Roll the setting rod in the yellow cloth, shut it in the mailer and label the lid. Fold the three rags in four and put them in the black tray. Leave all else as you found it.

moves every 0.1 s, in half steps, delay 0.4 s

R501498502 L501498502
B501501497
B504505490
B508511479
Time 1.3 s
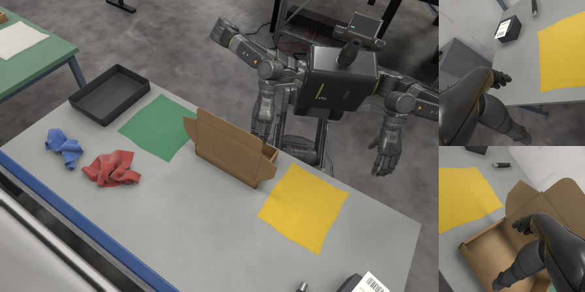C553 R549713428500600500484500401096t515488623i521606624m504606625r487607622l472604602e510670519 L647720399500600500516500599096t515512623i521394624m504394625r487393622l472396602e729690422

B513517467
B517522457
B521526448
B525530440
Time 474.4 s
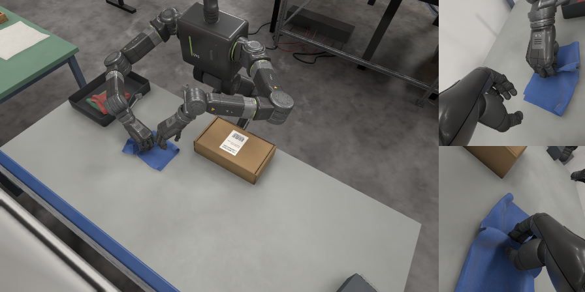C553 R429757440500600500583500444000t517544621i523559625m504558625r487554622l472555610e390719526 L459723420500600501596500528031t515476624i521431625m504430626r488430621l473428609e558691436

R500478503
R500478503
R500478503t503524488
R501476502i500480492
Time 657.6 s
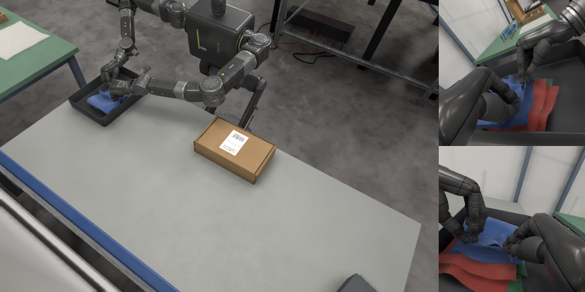C553 R375748519496579439428456447000t516547624i523553627m502546625r488547622l473549609e388696636 L389746505471592527592534481000t513462625i522449626m505448626r488453622l472451609e499701465

Rt500475500i498516499m501515500r501509499 L504496502t501519501i500483499m500487500r501491499l502488499
Rt500488500i499508500r501503499l501505499 Lt500507500i500493499r501496499l501495499
Ri499502500m500504500 Lt500501500i500499500m500498500
Rt500501500i500499500
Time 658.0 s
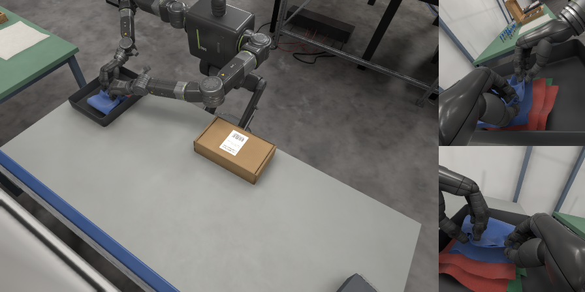C553 R375748520496579439428456447009t515537624i522561626m503562625r486566623l471566610e388696636 L389746505472592527592534481015t515467624i521438626m504436625r487435623l471434610e499702465

hold
hold
hold
R504496502 L503496503
hold
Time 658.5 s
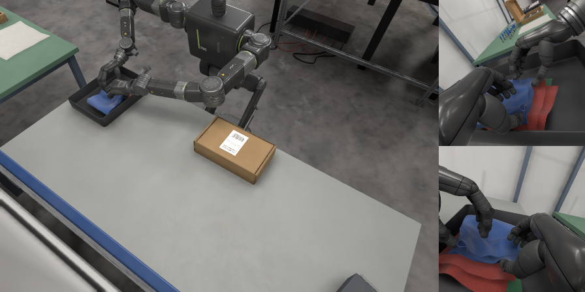C553 R375748519496579439428456447035t515522624i521572625m504572625r487572622l473575609e388696636 L389746505472592527592534481036t515478624i521428625m504428625r488427622l472426609e499701465

R504496502 L503496503
R504496502
R504496502 L503496503
R504496502
R504496502 L503496503
hold
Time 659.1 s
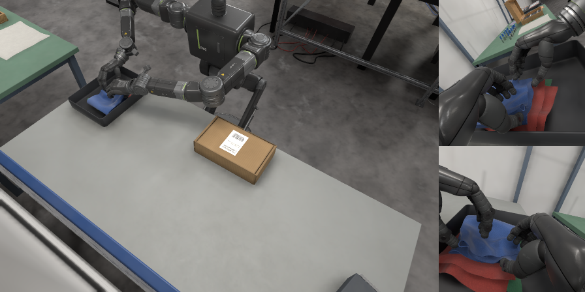C553 R375748520496579439428456447035t515522624i521572625m504572625r487572622l473575609e389696636 L389746506472592527592534481035t515478624i521428625m504428625r488427622l472426609e499701465

R503496503
hold
R503496500
hold
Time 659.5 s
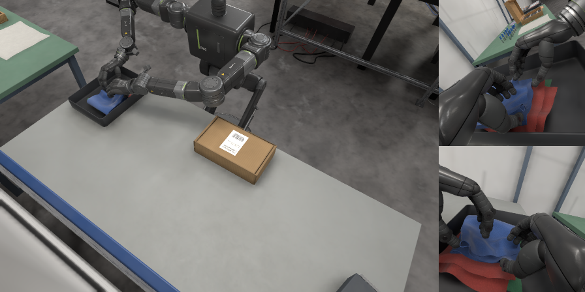C553 R375748520496579439428456447035t515522624i521572625m504572625r487572622l473575609e389696636 L389746506472592527592534481035t515478624i521428625m504428625r488427622l472426609e499701465

hold
R501496502504498499500 L505496503
R501494502509496498500 L506496508
R500492503514494498500 L509496511
R500492503517490499500 L512496514
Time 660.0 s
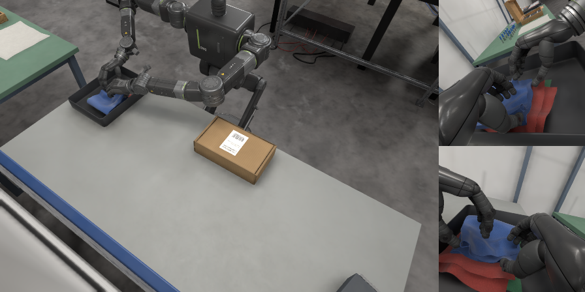C553 R375748520496579439428456447035t515522624i521572625m504572625r487572622l473575609e389696637 L389746506472592527592534481035t515478624i521428625m504428625r488427622l472426609e499701465

R500492503520488499500 L513494512
R498490501522488498500 L512492511
R500490500522490498500 L511490509e500480500
R500492500522490498500 L511490509
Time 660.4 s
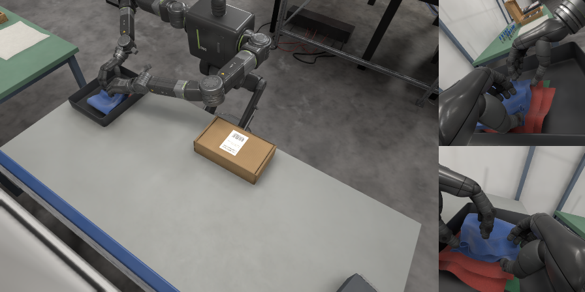C553 R375747521499583444429460443035t515522624i521572625m504572625r487572622l473575609e389695637 L390745508472592527592534481035t515478624i521428625m504428625r488427622l472426609e499700464

R501494502520488499500 L509490508500500497500
R500494500520488499500 L511488507500500494500
R500494500522490498500 L512480505500500494500
R500494500522490498500 L515478503501500492500
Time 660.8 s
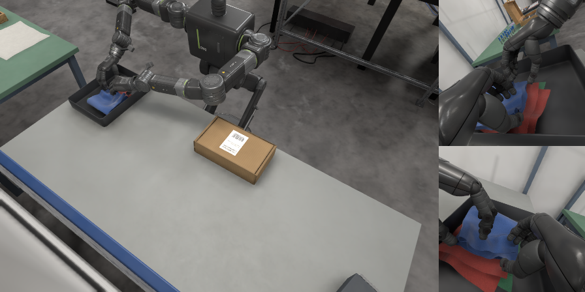C553 R375746521504590457433470432035t515522624i521572625m504572625r487572622l473575609e389695636 L392744510471592527592534481035t515478624i521428625m504428625r488427622l472426609e500697464

R502494499520488496500 L514478498501502492500
R502494499520488496500 L514476498501502492500
R502496499520490499500 L515474496501500492500
R502496499520490499500 L515474496501500492500
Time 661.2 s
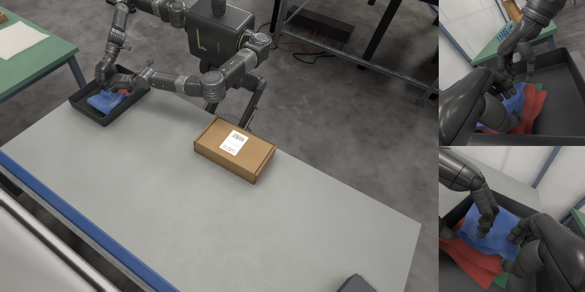C553 R374746522508595471438482423035t515522624i521572625m504572625r487572622l473575609e387694633 L394742511474593528593532481035t515478624i521428625m504428625r488427622l472426609e500694464

R502496499519490497500 L512478493501500492500
R499498498519490497500 L511478491501502492500
R499500498517492499500 L510478487501502492500
R500500497517490499500 L511478485501500492500
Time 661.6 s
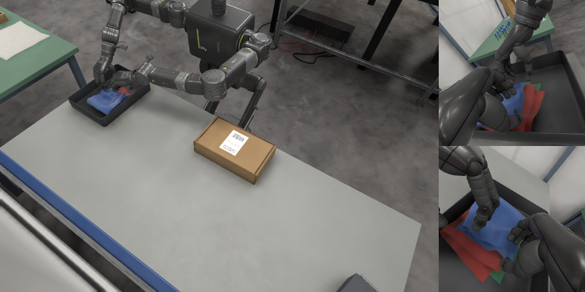C553 R374746522512598486445495417035t515522624i521572625m504572625r487572622l473575609e384694628 L396738511480594528595526480035t515478624i521428625m504428625r488427622l472426609e501691463

R502500499517490499500e487490469 L511478483502500493500
R500500497517492499500 L510478481500500494500
R500498497514494498500 L507482484500500494500
R502500499510494499500 L505484488500500494500
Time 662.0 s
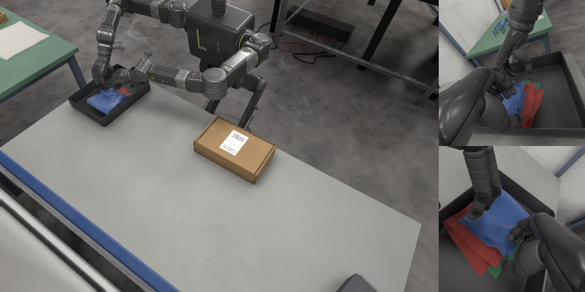C553 R374746522514599500451507413035t515522624i521572625m504572625r487572622l473575609e381694622 L398734509486595529596520480035t515478624i521428625m504428625r488427622l472426609e502689463

R501498502506496500500
hold
hold
hold
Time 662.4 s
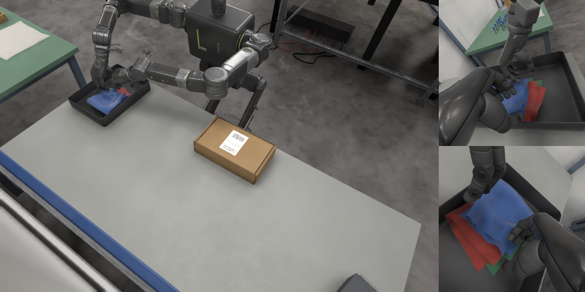C553 R373746522515598513456518412035t515522624i521572625m504572625r487572622l473575609e379692616 L400730505491595530597516480035t515478624i521428625m504428625r488427622l472426609e503688462

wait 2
R503500497
R502502496
R502506496
R502506496
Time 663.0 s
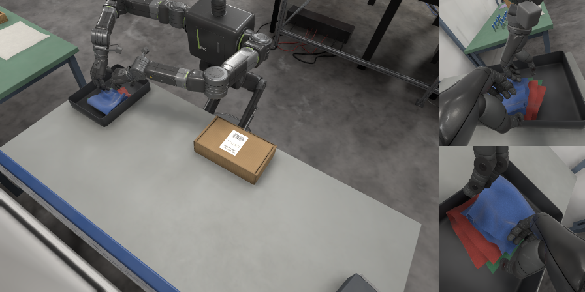C553 R373746523515598516458521412035t515522624i521572625m504572625r487572622l473575609e379692615 L400729504492595530597514480035t515478624i521428625m504428625r488427622l472426609e503687462

R502508496
R502508499
R503508503
R504506505
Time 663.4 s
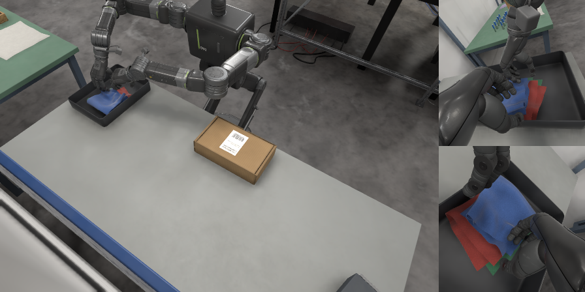C553 R373748522515598516458521412035t515522624i521572625m504572625r487572622l473575609e378692615 L400729504492595530597514480035t515478624i521428625m504428625r488427622l472426609e503687462

R505502506
R506500508
R509498511
R509498511
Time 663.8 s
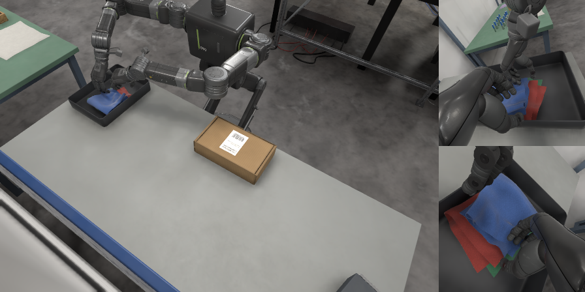C553 R373750522515598516458521412035t515522624i521572625m504572625r487572622l473575609e378693614 L400729504492595530597514480035t515478624i521428625m504428625r488427622l472426609e503687462

R509498511
R509498511
R509498511
R508496509
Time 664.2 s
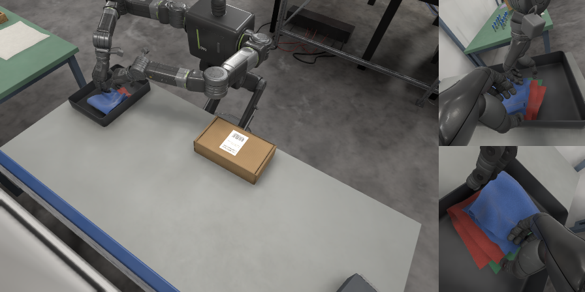C553 R374750523515598516458521412035t515522624i521572625m504572625r487572622l473575609e379693616 L400729504492595530597514480035t515478624i521428625m504428625r488427622l472426609e503687462

R506496508
R505496506
R504498505
hold
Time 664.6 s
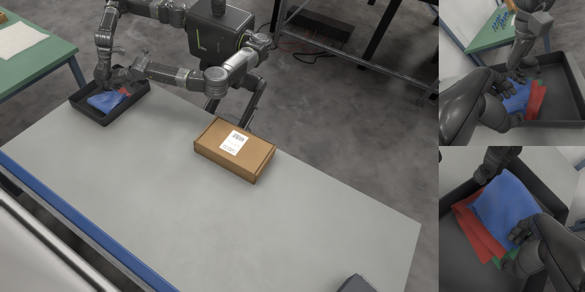C553 R375750525515598516458520412035t515522624i521572625m504572625r487572622l473575609e379693618 L400729504492595530597514480035t515478624i521428625m504428625r488427622l472426609e503687462

hold
hold
R503488500
R503478500
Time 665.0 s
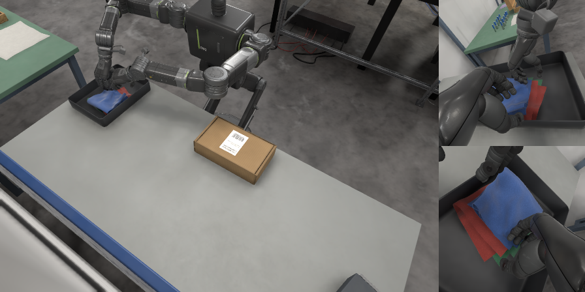C553 R376750526515598516458521412035t515522624i521572625m504572625r487572622l473575609e380693619 L400729504492595530597514480035t515478624i521428625m504428625r488427622l472426609e503687462

R502464499497502500500
R499456498494506500500
R493452501492508496500
R487454503489508496500
R483454504489510496500
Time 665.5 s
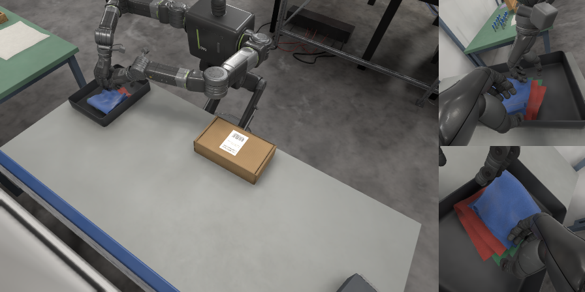C553 R376748526515598516458520412035t515522624i521572625m504572625r487572622l473575609e380693619 L400729504492595530597514480035t515478624i521428625m504428625r488427622l472426609e503687462

R483456504489510499500
R481458503489508499500
R478460502489508499500
R475460505489508499500
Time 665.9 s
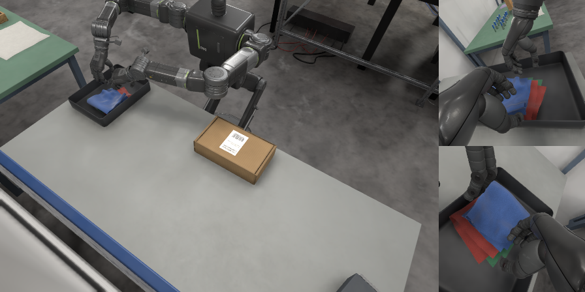C553 R373738526518598508453516413035t515522624i521572625m504572625r487572622l473575609e381692622 L400729504492595530597514480035t515478624i521428625m504428625r488427622l472426609e503687462

R477462506490508498500
R478468505492506499500
R485478504494504500500
R491488502
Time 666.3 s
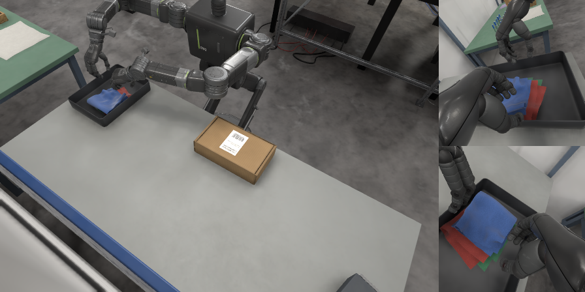C553 R369730526519598499448509415035t515522624i521572625m504572625r487572622l473575609e382692625 L400729504492595530597514480035t515478624i521428625m504428625r488427622l472426609e503687462

hold
R503496500
hold
R504496502498500501500t500497500i500503500m500502500r500503500l500503500 L504496502t500503500i500497500m500497500r500497500l500497500
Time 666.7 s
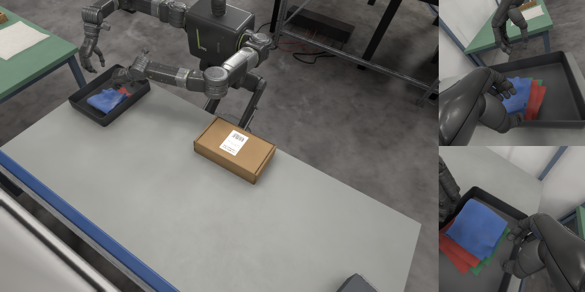C553 R364725527520598493445505417035t515522624i521572625m504572625r487572622l473575609e383692626 L400729504492595530597514480035t515478624i521428625m504428625r488427622l472426609e503687462

R503490503t500492500i500508500m500508500r500509500l500507500 L509488498498498501500t500509500i500491500m500491500r500492500l501493500
R502482506497502503500t500486500i500513500m500513500r500512500l500513500 L515480496498496504500t500514500i500486500m500486500r500488500l500486500e515476493
R499472508494504502500t500483500i500517500m500517500r500514500l500515499 L523468494498492504500t500517500i500483500m500483500r500486500l501487500
R499468511493504504500t500482500i500518500m500518500r500517500l500515497 L529464494498488504500t500518500i500483500m500482500r500483500l500484496
R499466514493504504500t500483500i500518500m500518500r500518499l500513495 L532458494497488505500t500518500i500486501m500482500r500481500l500486494
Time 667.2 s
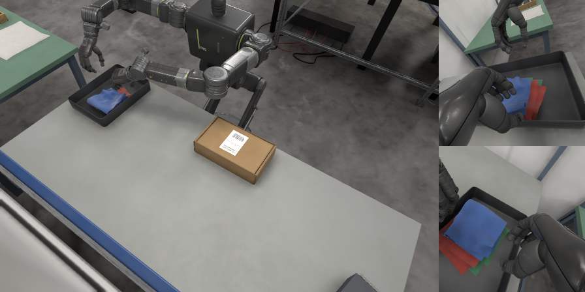C553 R364725527520598493445505417036t515522624i521572625m504572625r487572622l473575609e383692627 L400729504492595530597514480036t515479624i521428625m504428625r488427622l472425609e503687462

R500466513493504504500t500484498i500512499m500516500r500515499l500511495 L535462494497488505500t500515499i500485499m500484500r500482499l500491496
R500468513493504504500i500507499l500509496 L536464493497488505500t500510499m500490500r500489499
R500470513494504502500i500504499r500506500 L536468493497488505500l499494497
R500472513494504502500r500504500 L539470493498488504500l499495497
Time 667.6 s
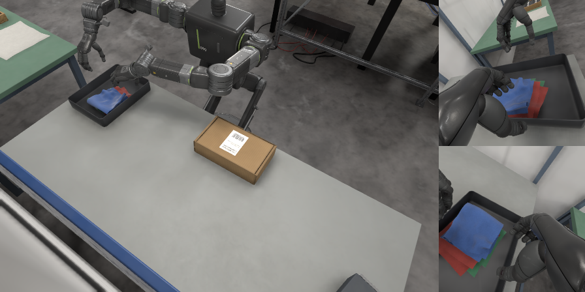C553 R363720529518598489443501418072t515504625i521591626m504590625r487589622l472592608e384692629 L404724503488595528598516485073t515497624i521409626m504409625r487411622l473409608e508681460

R500472513493502504500 L539472493498488504500e537458498
R500474513494502505500 L540472495498488504500
R500474513494504505500 L541474497497488505500
R502476512494504502500 L541476497497490505500
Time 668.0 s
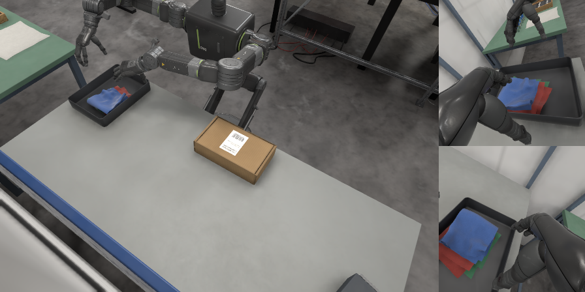C553 R363714531515597483440496420096t515489623i521603625m504606626r487604621l472603603e386692632 L410717501482595524598520494096t515512623i521396625m504394626r487393621l472400604e516672458

R502476512494504502500 L543476495497490503500
R502478512494504502500 L546476495497490503500
R500478513494504502500 L547478497498490504500
R500478513493504504500 L548480499497490505500
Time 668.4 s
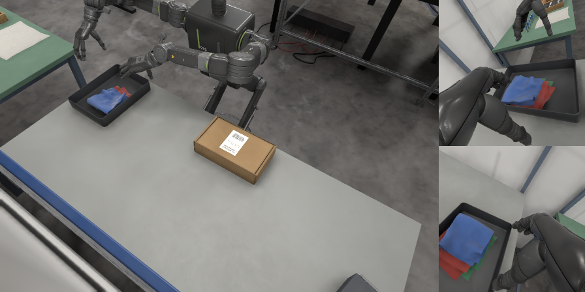C553 R362709533512597479439490422096t515488623i521604625m504606626r487607621l473603603e388693635 L418711500477595521597524502096t515512623i521396625m504394626r487393621l472399604e524664457

R502480512494504505500 L548482499497488505500e543480501
R502482509495502504500e506508510 L550484500498488504500
R502484509494502502500e505508509 L548486499497490503500
R502488509494502502500e506508510 L543490498497492503500
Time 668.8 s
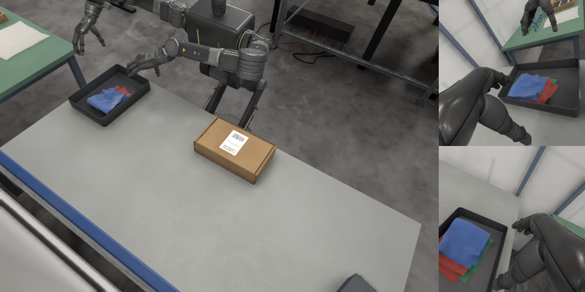C553 R362705536510596474437486424096t515488623i521604625m504606626r487607621l473603603e389693637 L427707499472595517596526509096t515512623i521396625m504394626r487393621l472399604e534660456

R501490507e505504509 L531492500498494501500
R501496504498502501500 L518498500
L507498499500500500500
R502498499
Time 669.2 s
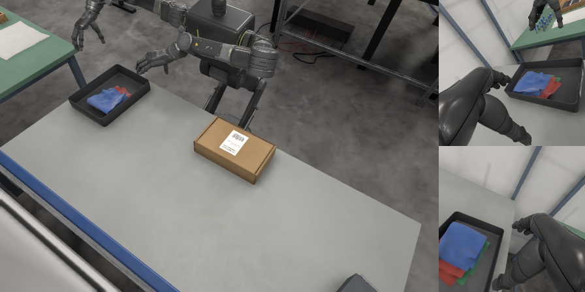C553 R361702537507595470436481426096t515488623i521604625m504606626r487607621l473603603e391694639 L435704499468594513594530515096t515512623i521396625m504394626r487393621l472399604e543657456

hold
hold
hold
R503498497
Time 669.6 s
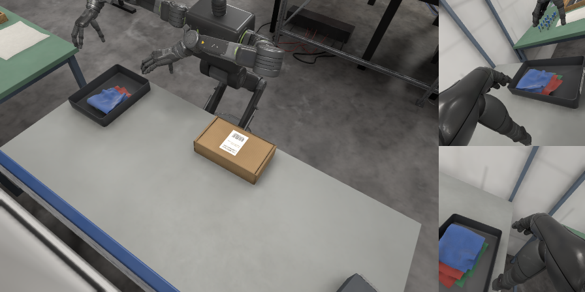C553 R361700539505594467435479427096t515488623i521604625m504606626r487607621l473603603e392695641 L440703499467594511593531518096t515512623i521396625m504394626r487393621l472399604e546657456

hold
hold
hold
hold
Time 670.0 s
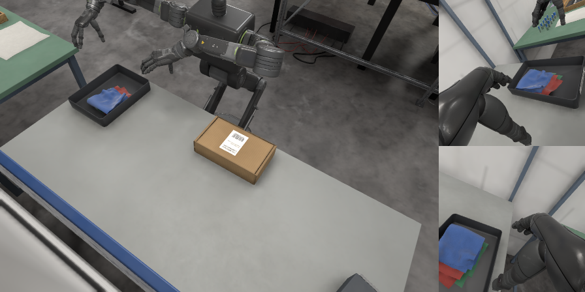C553 R361700539506594468435479427096t515488623i521604625m504606626r487607621l473603603e392695640 L440703499467594511593531518096t515512623i521396625m504394626r487393621l472399604e547657456

hold
hold
hold
hold
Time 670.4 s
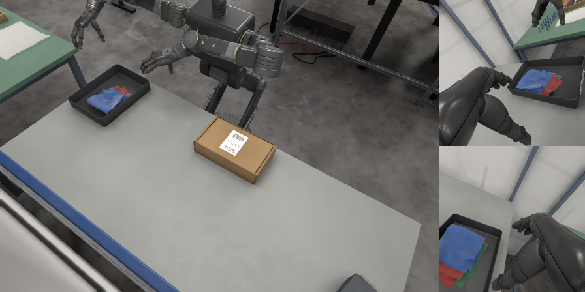C553 R361700538506594468435479427096t515488623i521604625m504606626r487607621l473603603e392695640 L440703499467594511593531518096t515512623i521396625m504394626r487393621l472399604e547657456

hold
hold
hold
hold
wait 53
done
